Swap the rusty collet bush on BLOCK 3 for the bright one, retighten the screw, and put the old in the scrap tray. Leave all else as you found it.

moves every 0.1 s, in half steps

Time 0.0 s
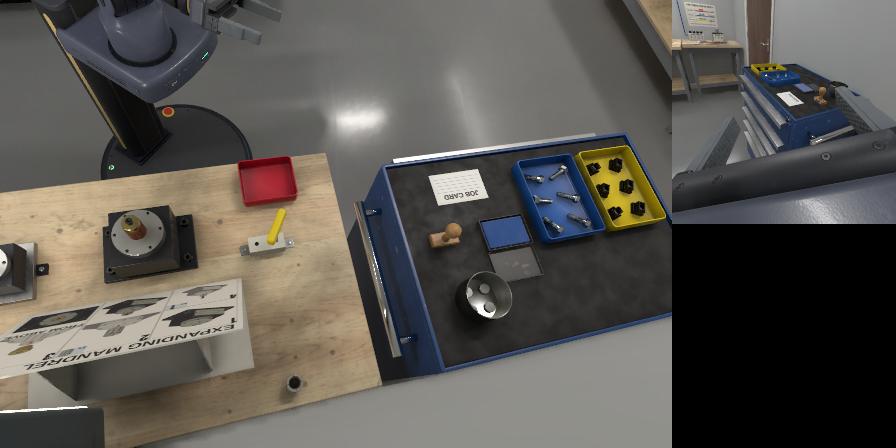C566 R489649409595507471476463410110e394585471

hold
B504502500
B514506500
B527511500
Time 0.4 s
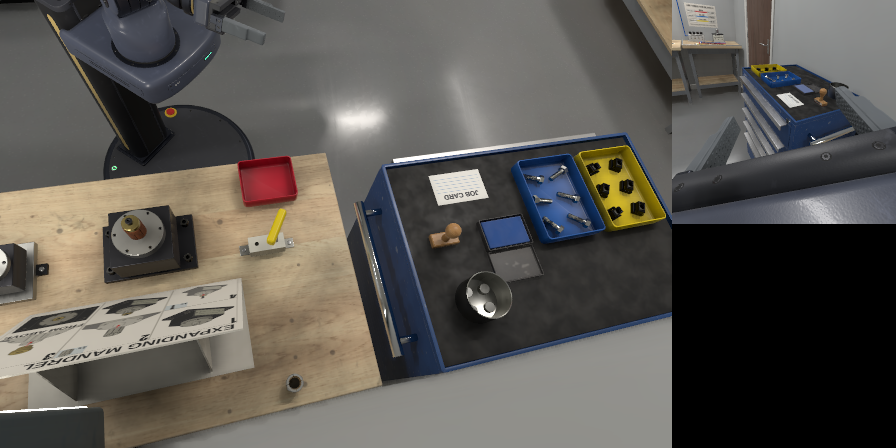C566 R493649409595507471476463410110e397585471

B540516500
R506502498 B548519500
B554522500
B554522500
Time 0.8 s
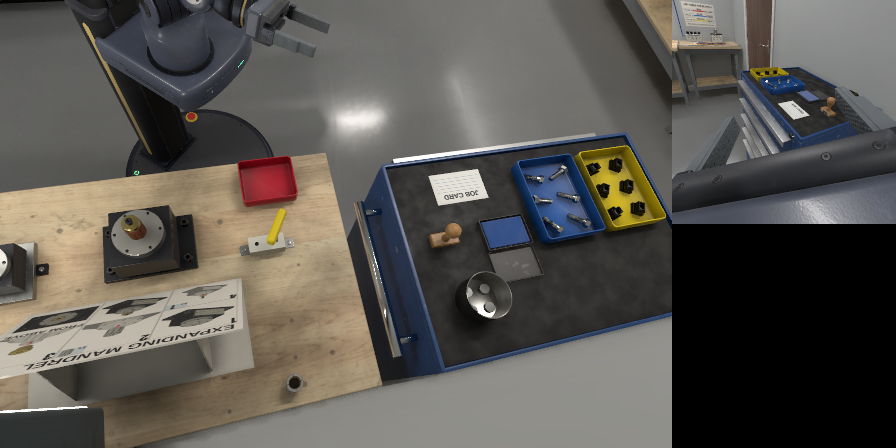C566 R516649405595507471476463410110e418585467

B551521500
B546519500
B537515501
B525510501
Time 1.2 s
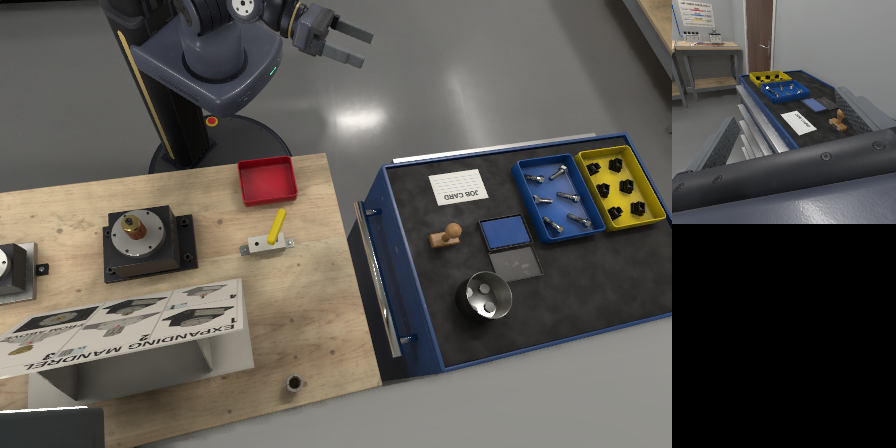C566 R536649402595508471476463410110e439585464

B511504500
hold
hold
hold
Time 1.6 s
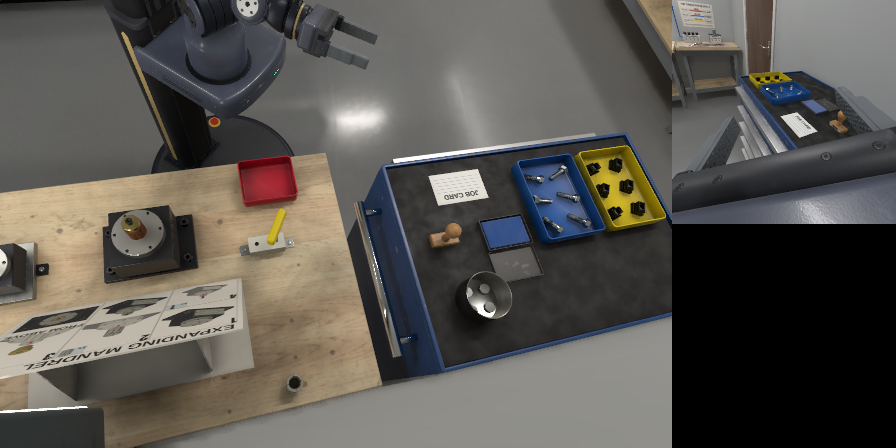C566 R537649402595507471476463410110e442585464

hold
R508504498496494504500
R516510495492488508492
R525516491485482511500
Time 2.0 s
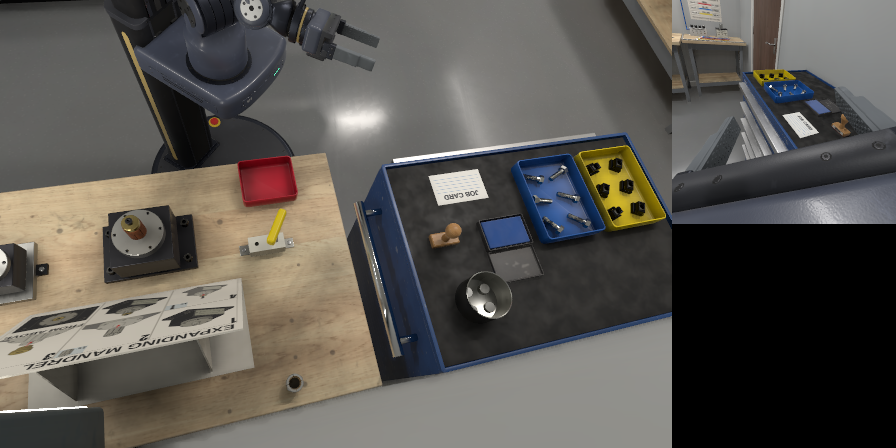C566 R540651401597510477483458411105e444585461

R529520490481478515487
R531524488481476519500
R529526486481474521495
R521528483483474521500
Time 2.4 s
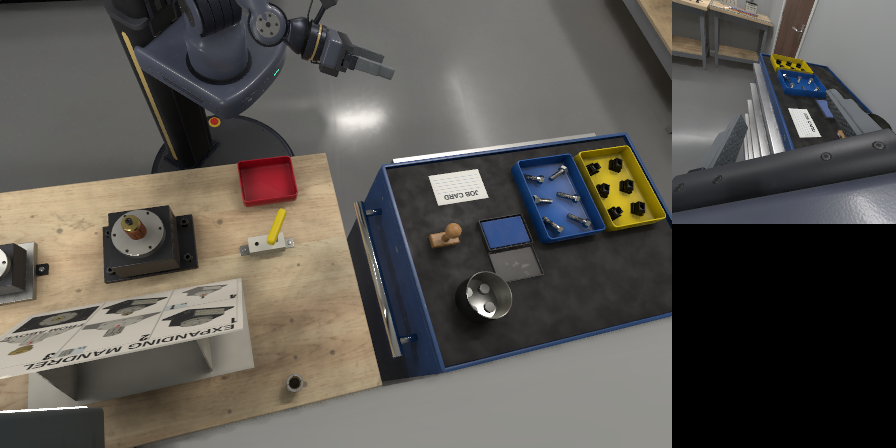C566 R546656399597521493506444417092e453584452

R513528479483476521495
R507528474483478523500
R504530472483478525494
R496532468485478527500
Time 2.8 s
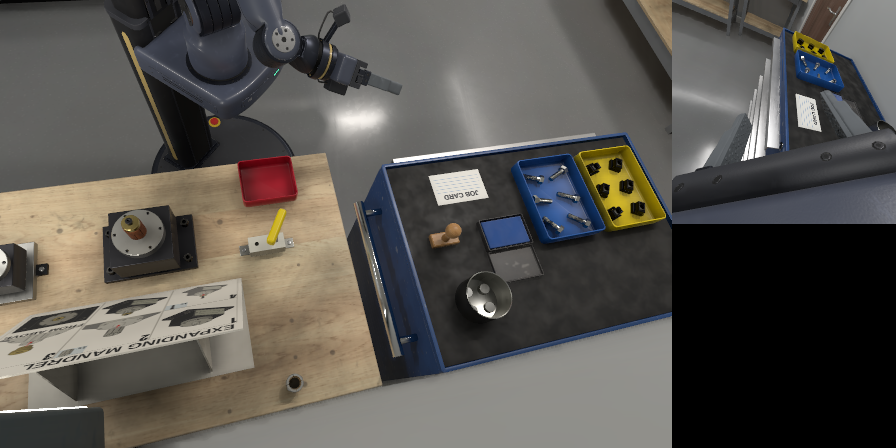C566 R548663393592538506531437428081e458584443

R490532463485478527495
R482532459484480529500
R476534457486482529495
R471534452486482529500
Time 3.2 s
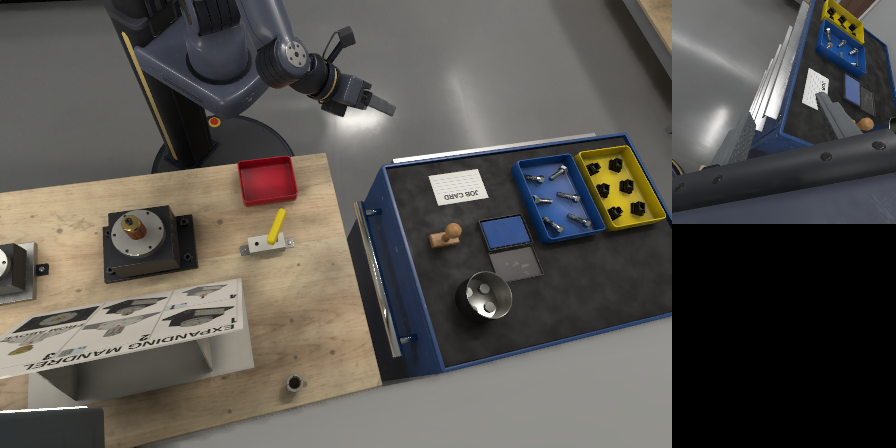C566 R543670384580558514554440442071e462585436

R465536446486484531495
R459534446486486533500
R455534443486486533495
R449536439488488533500
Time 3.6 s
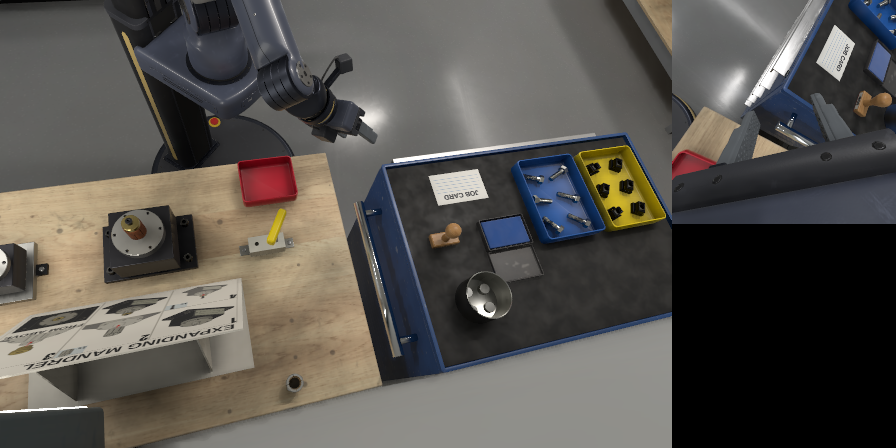C566 R534678371562577515574450455061e465587427

R443536437488490533495
R440536433486490535500
R434536430488490535496
R430536428488492535500
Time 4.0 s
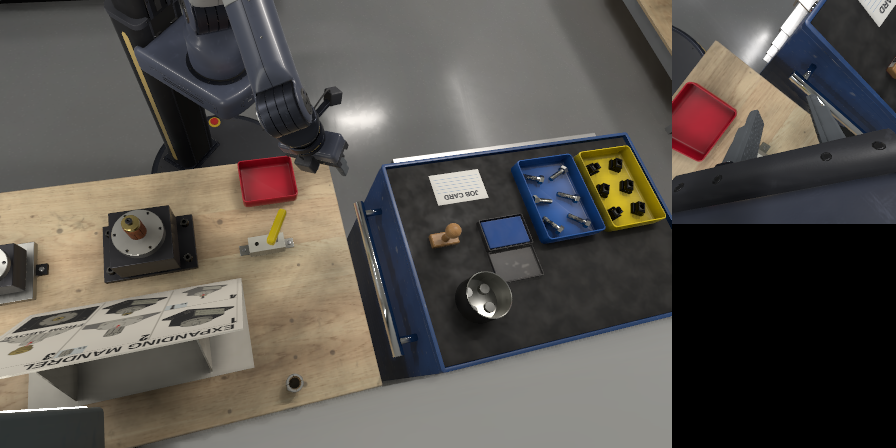C566 R521686356539591512588468464052e468591418

R428534430488494535495
R426534430488494535500
R426532432488494533497
R433528440490496530500
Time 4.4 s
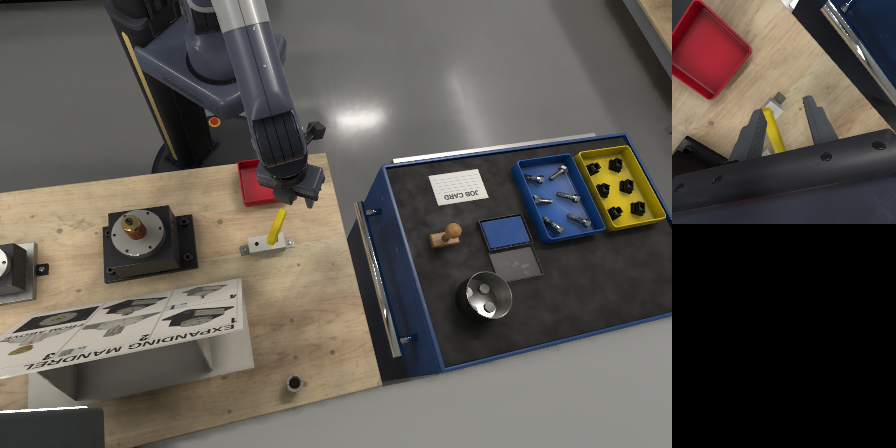C566 R505693341514599505595488471044e470595409

R441524449490498528500
R456518462491498522500
R471512474493498514500
R487506489498500508500
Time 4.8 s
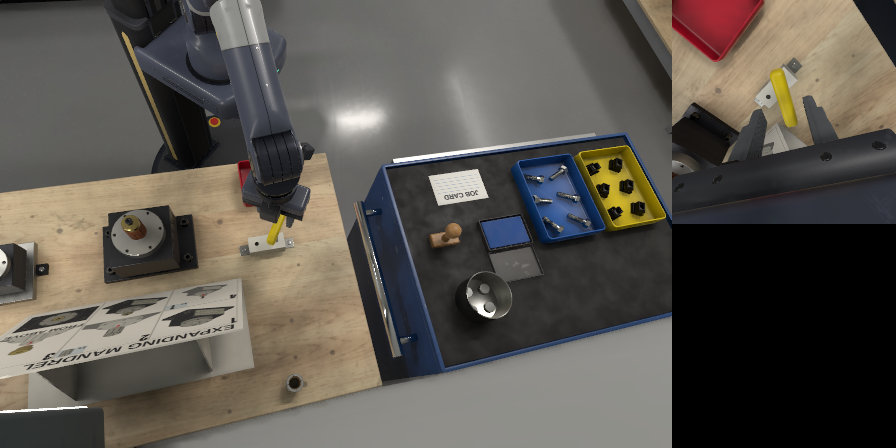C566 R497697333501600500596500472044e471598404

hold
R500498500
hold
R500502502
R500518502
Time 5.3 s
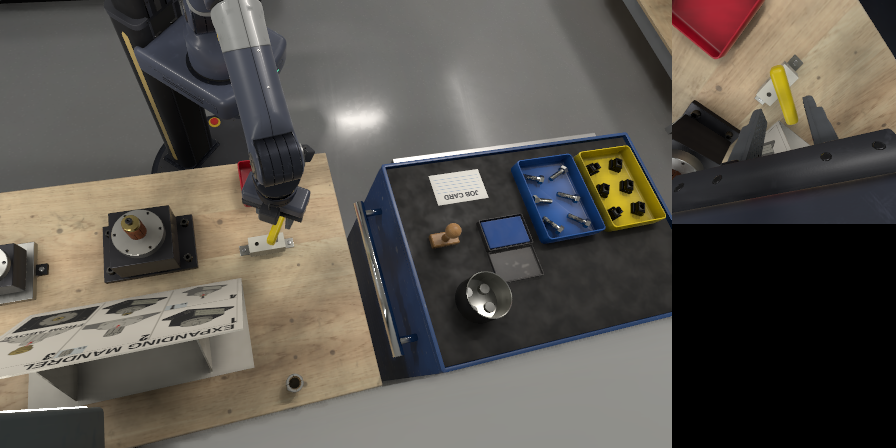C566 R496697333500600500596500472044e471599403

R502534502500502500497
R502546502
R502552500498502500493
R500552500
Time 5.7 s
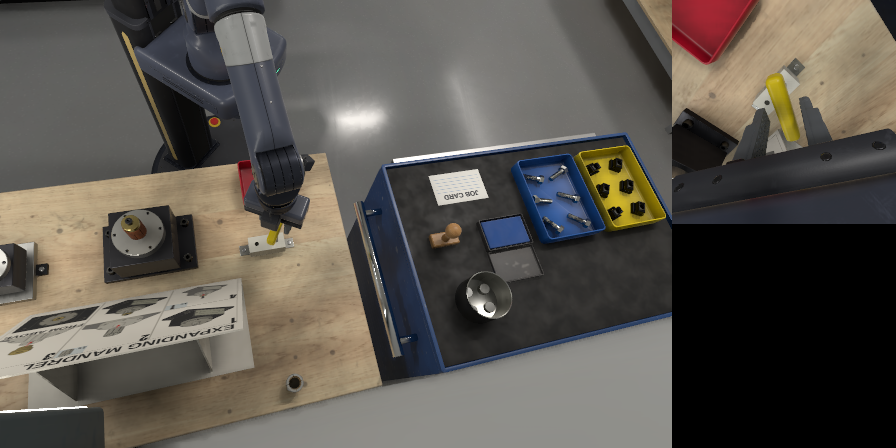C566 R497706333500600500596500471033e472601399

R500550502500500500497
R500540502
R500530502
R498514502
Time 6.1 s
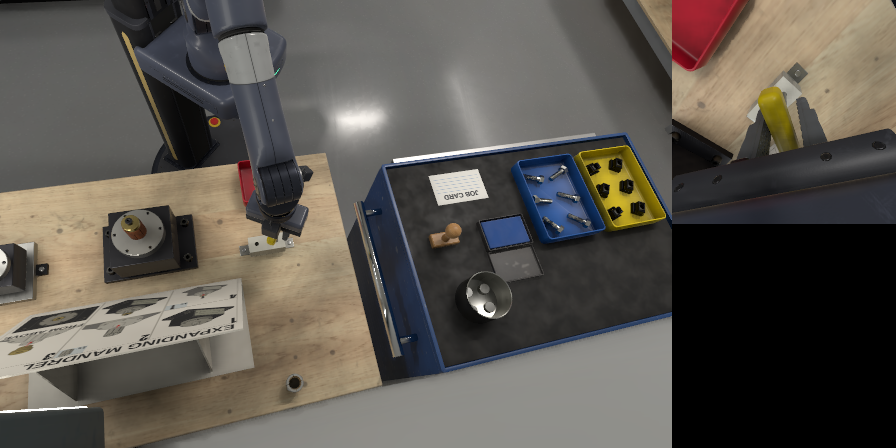C566 R497715333499600500596501471030e474605395

R498504502
hold
R500498500500500498470
hold
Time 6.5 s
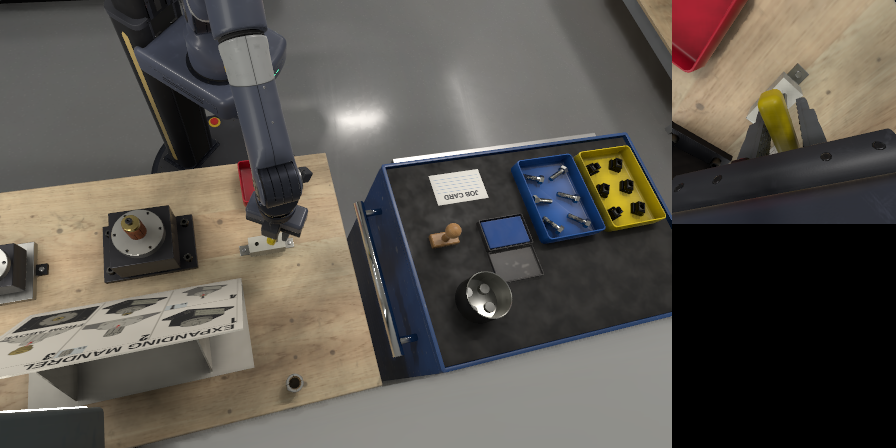C566 R497716333500600500596500471025e474605395

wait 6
R498498502
hold
hold
R500498502
hold
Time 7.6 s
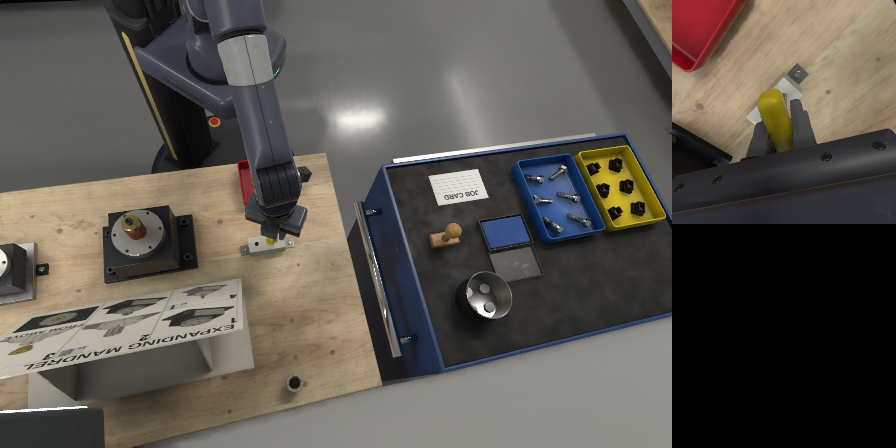C566 R497716333500600500596500471017e474605395

R500494502
R500480502
R498462502
R494448502500502500500
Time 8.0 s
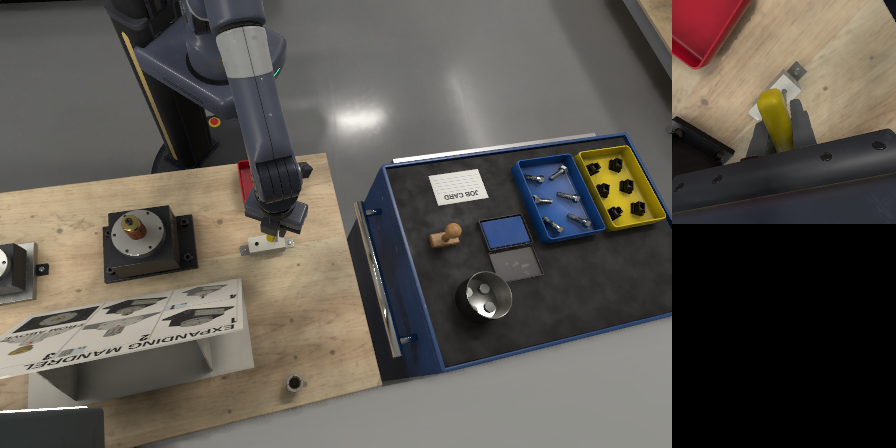C566 R497710333500600500596500471017e473603397

R488438501500508500500
R468430498500518502500
R452424497500528502500
R442418497500534500500
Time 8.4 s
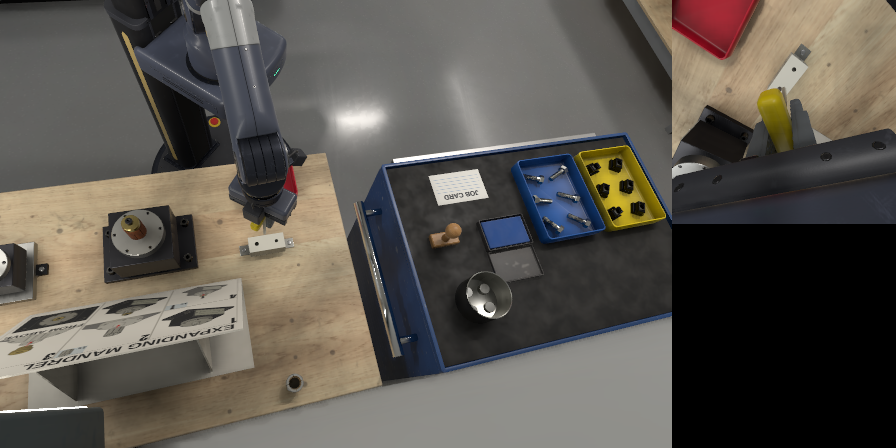C566 R489695333500600500590500455017e468598403

R438416497500536500500
R438422497500536500500
R438424497500536500500
R432432496500538500500
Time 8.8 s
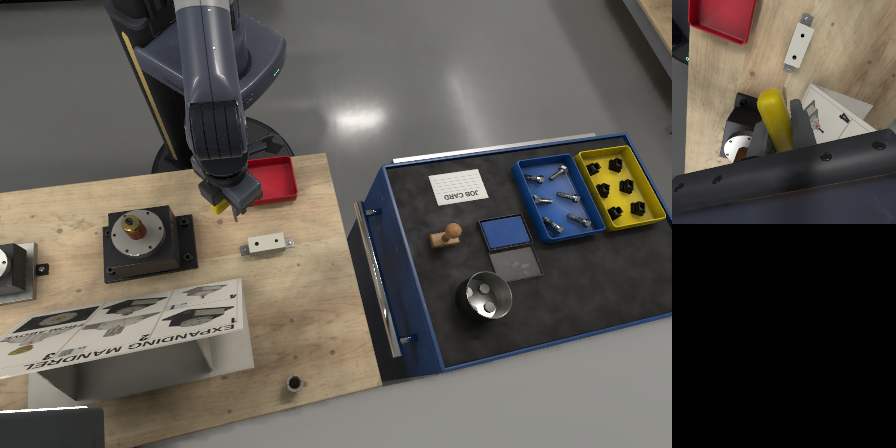C566 R476678332500600500574499433017e462593410

R428444496500536500500
R422456496500536500500
R414462495502536502500
R406474493502536502500
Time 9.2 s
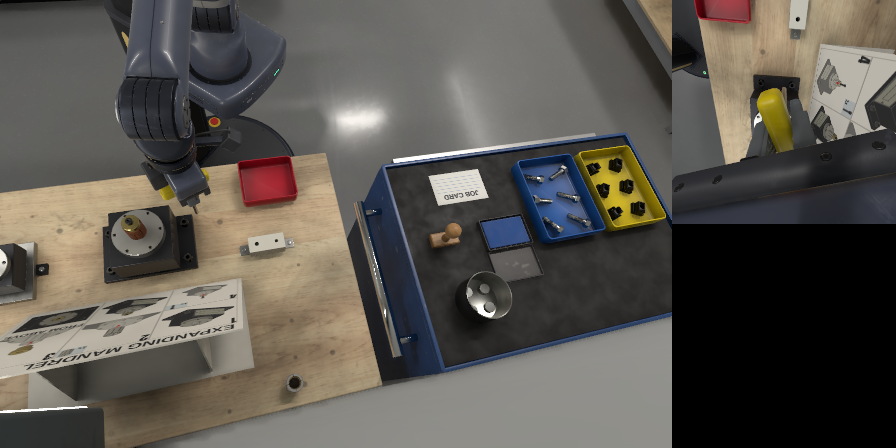C566 R458669330500600500553500415017e456592413

R402486493500536500500
R400494495498536500500
R402498495500536502500
R412502495500532502500
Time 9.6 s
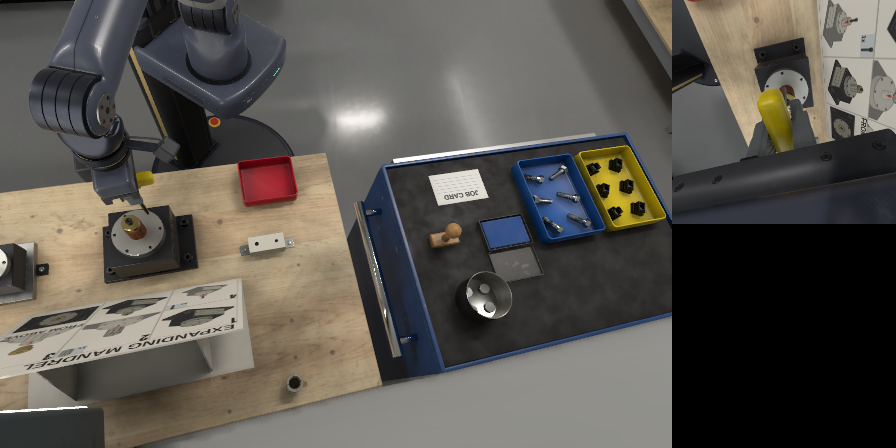C566 R437668329500600500528500404017e449593411

R430506496500526500500
R460514498500514500500
R484522499500510502500
R496516500500538502500
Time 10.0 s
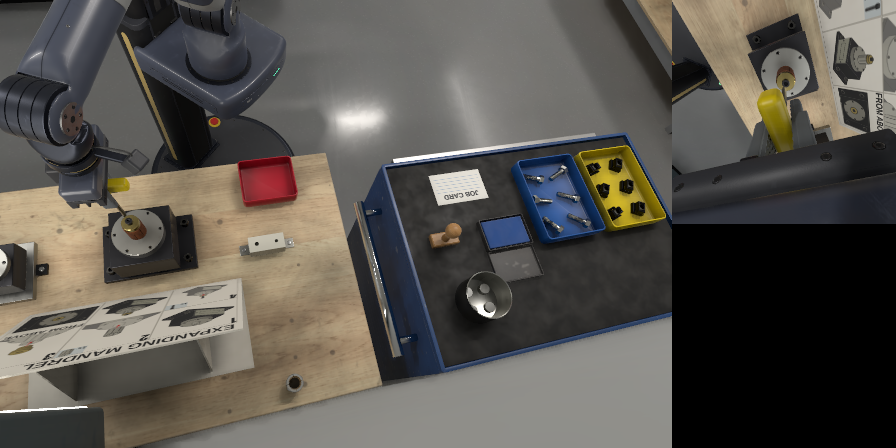C566 R429671328500600500514500401017e445594409

R500506502500570500500
R500500502498584500500
R502498502498588500500
R502498502500590500500
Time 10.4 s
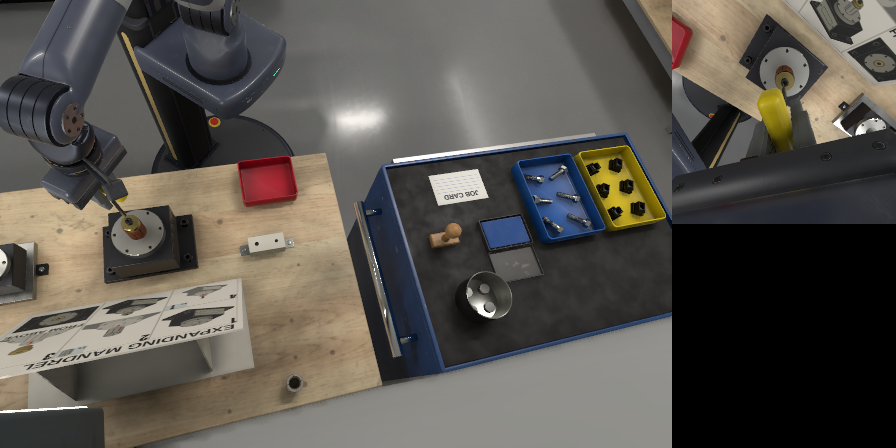C566 R429672328500600500452500412017e445594409

R502498500500584500500
R500498500500552500500
hold
hold
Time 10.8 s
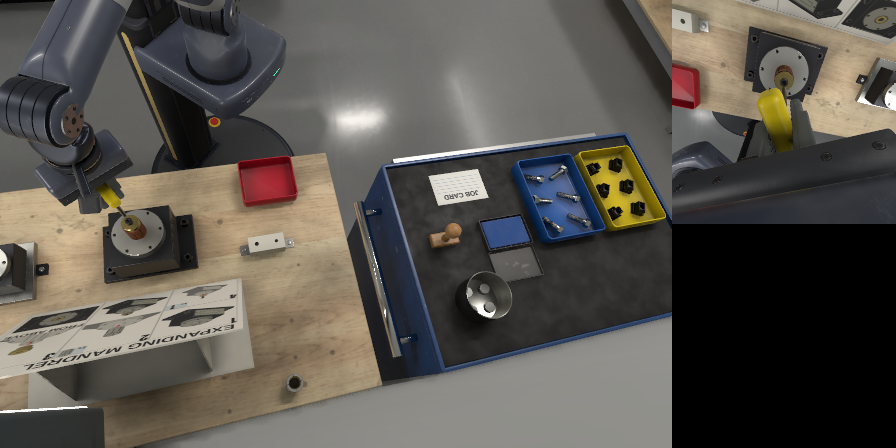C566 R429672328500600500427500431017e445594408

hold
R502506500500502500500
R504514498
R504518498500502500500
R502516498498502500500
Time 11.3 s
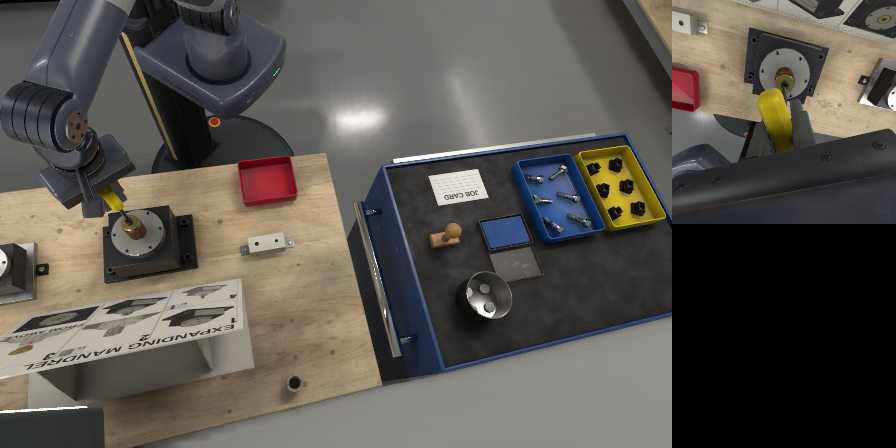C566 R429674328500600500427500432017e445595408

R500510498
R500506500
R500506500
R502506502
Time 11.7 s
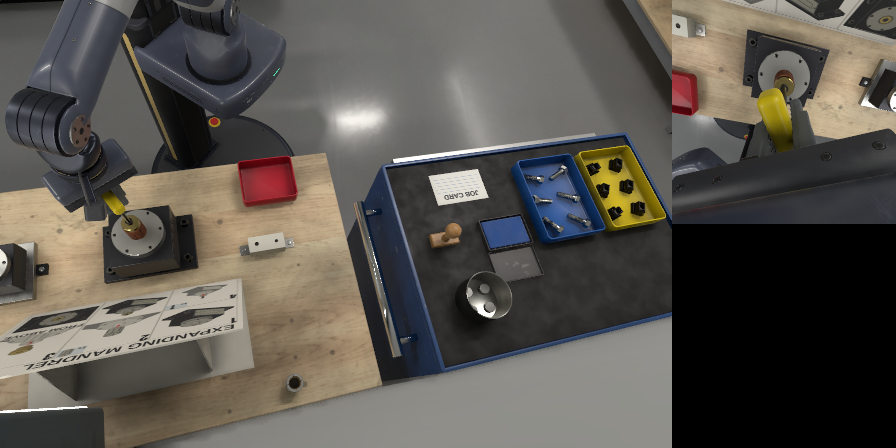C566 R429676327500600500426500433017e445595407

R502506502
R502508502
hold
hold
R502510500
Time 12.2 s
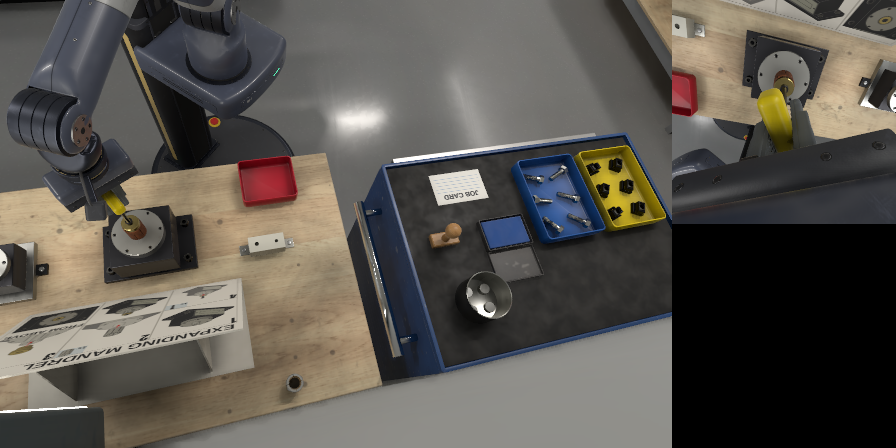C566 R429676327500600499426499433017e445595407

R504510500
R504510502
R504510504
R502510504
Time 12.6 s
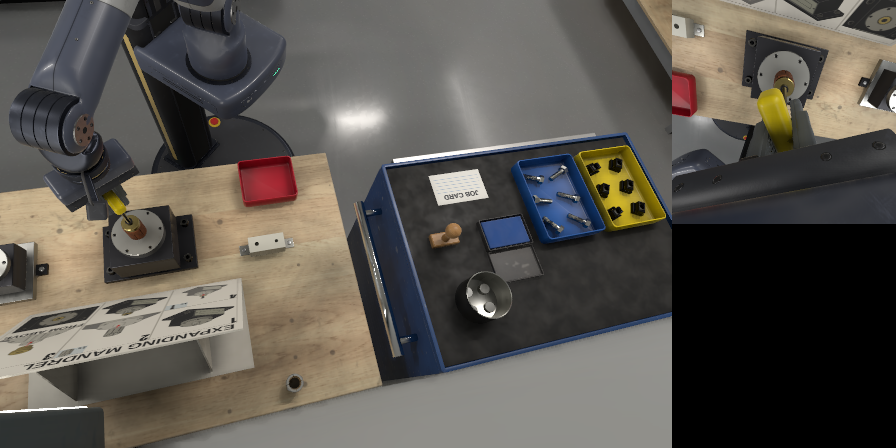C566 R429676327499600499426498433017e445595407

R500508506
R498508504
R496508502
R498508500
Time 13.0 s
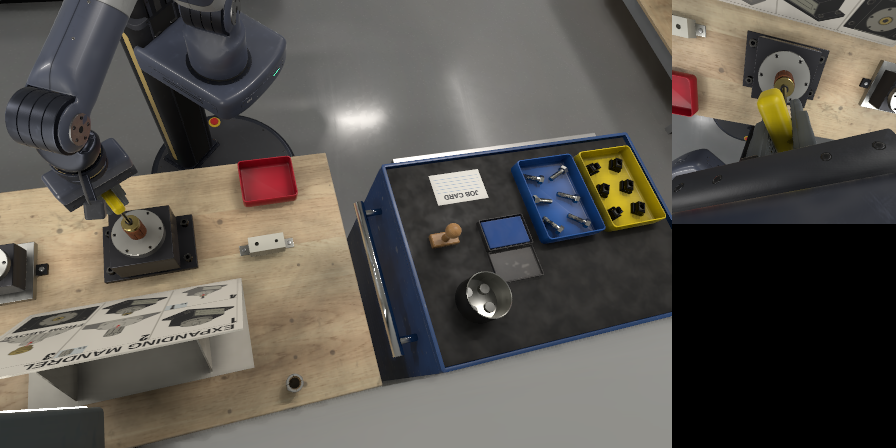C566 R429676327501600499426500432017e445595408

R498508498
R500508498
R502508498
R504508500
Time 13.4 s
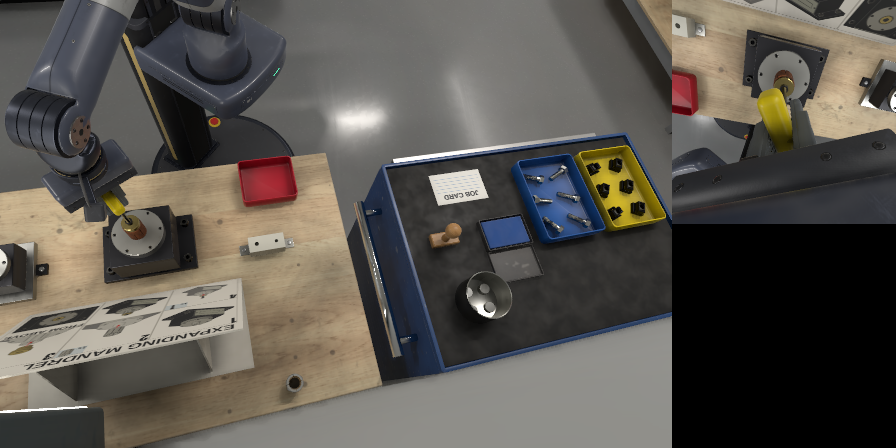C566 R429676327500600500426500433017e445595407

R504508500
hold
R502508502
hold
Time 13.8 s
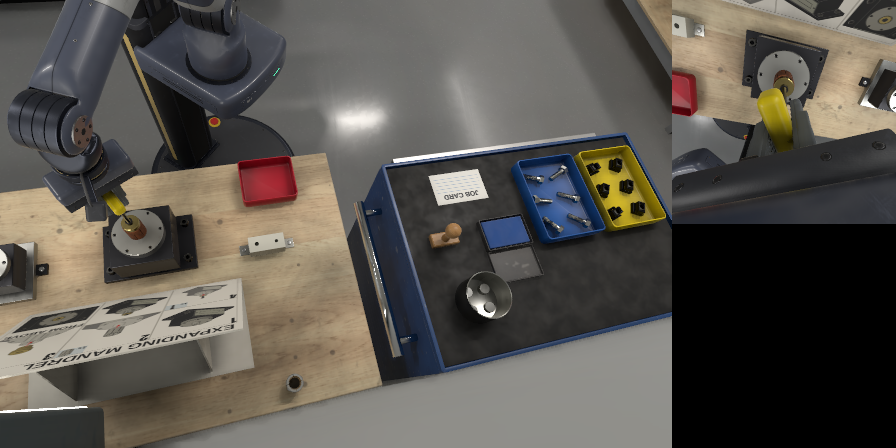C566 R429676327499600499426499433017e445595407

R500508502
hold
hold
R502508502502478500500
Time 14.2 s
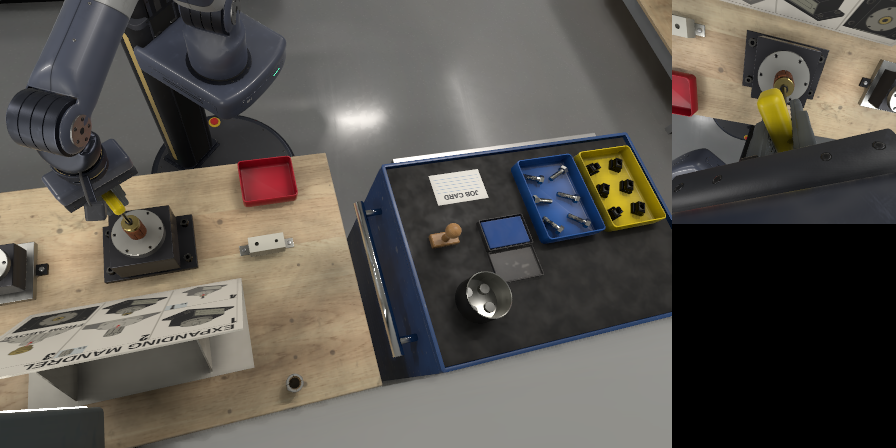C566 R429676327500600499427499431017e445595407

R502508502502454500500
R502510502502444500500
R502510502502444500500
R500510502502444500500
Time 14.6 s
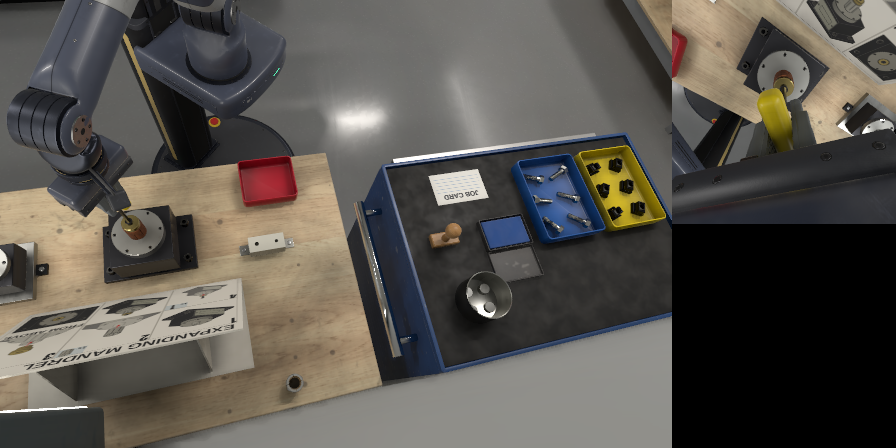C566 R429676327500600499461499408017e445595407

R500508502502444500500
R500508502502444500500
R502510502502442500500
R502510502500442500500
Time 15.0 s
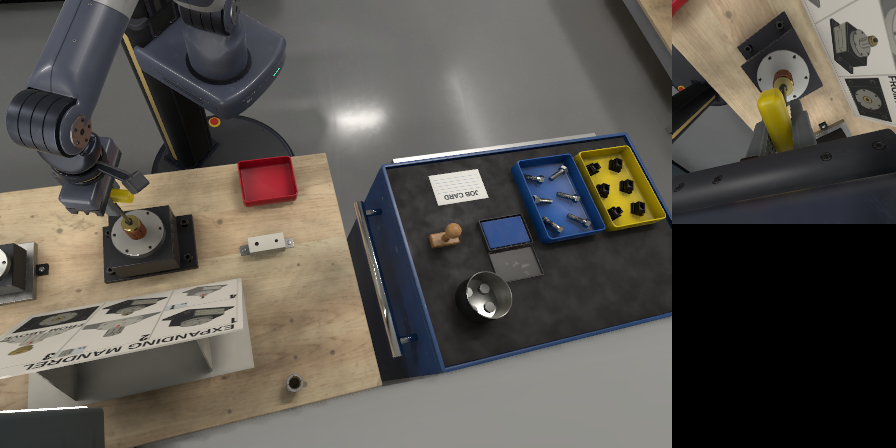C566 R429676327500600499501499400017e445595407

R502508502500446500500
R502508502502466500500
hold
hold
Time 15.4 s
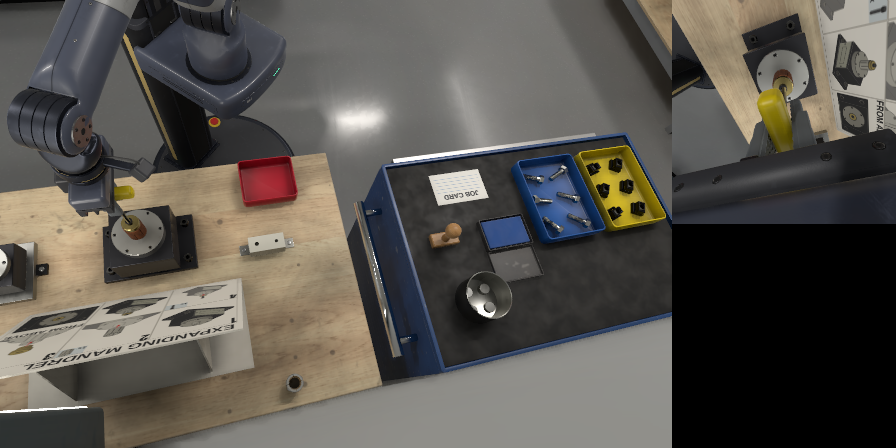C566 R429676327499600499521499402017e445595407

R504508500
R506508500
R506508502
R506510506
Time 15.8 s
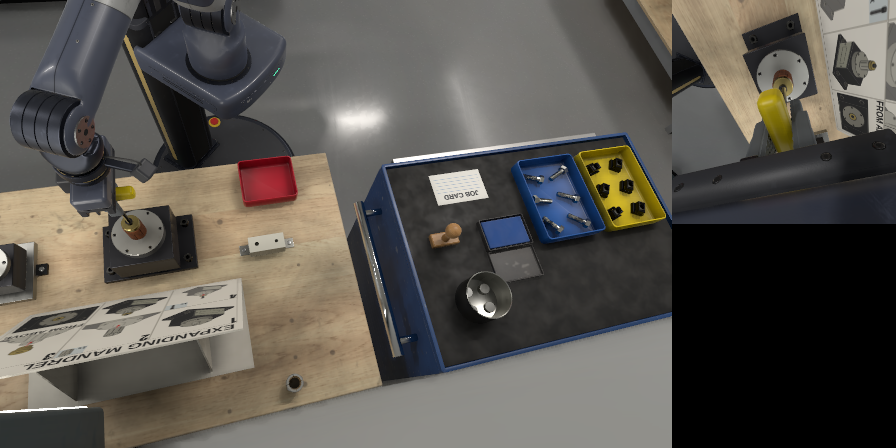C566 R430676327499600499521500402017e445595407

R502510508
R498508508
R494508506
R492508504
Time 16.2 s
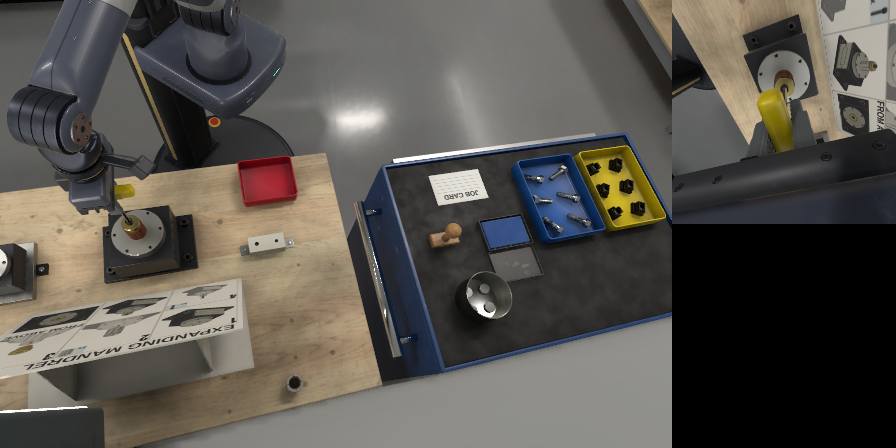C566 R429677328500600499521499402017e445595408

R494508498
R496500494
R500500494
R504500494
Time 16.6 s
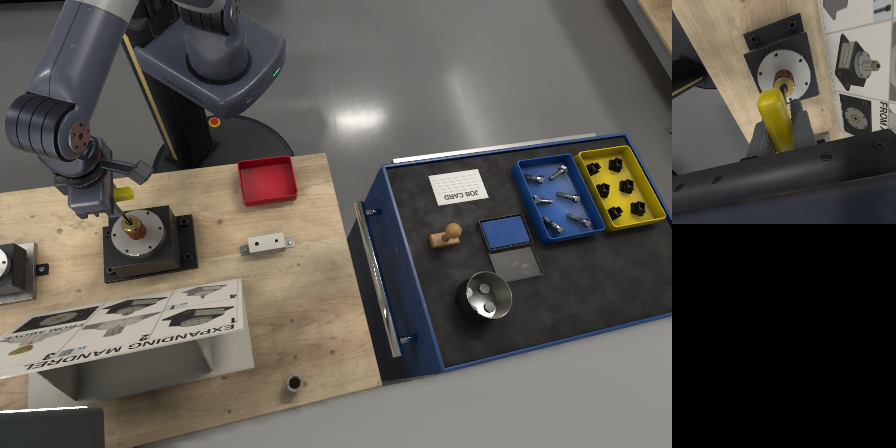C566 R429678327500600501521501402017e445596406

R506500496
R508500498
R504500502
R500500504
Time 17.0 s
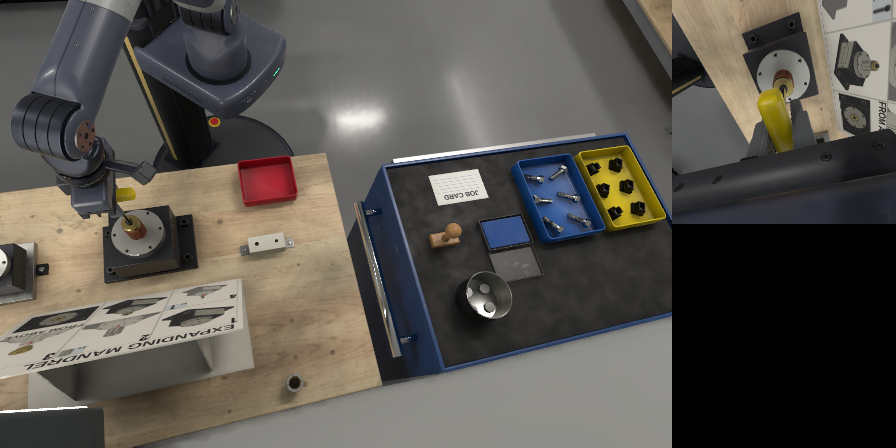C566 R429678327499600500521500402017e445595406

hold
hold
hold
R502500502500454500500
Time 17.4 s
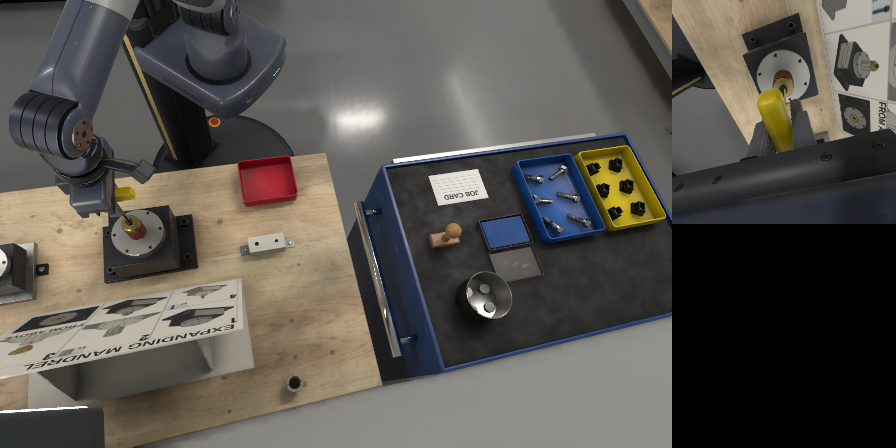C566 R429678327500600500526500403017e445595407

R502500502500408500500
R502500502502392500500
R502500500500386500500
R502500500500386500500
